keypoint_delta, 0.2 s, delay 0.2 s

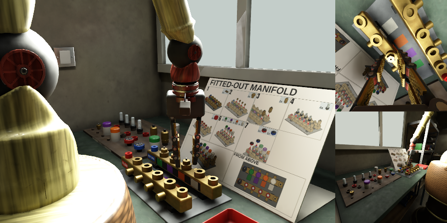R 41 281 678, 1 99 12, -100 0 4, 31. Base. Camera 1215, -1 22 97, 100 3 0

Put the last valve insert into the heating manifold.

R480449528505500501496500501 B500500500
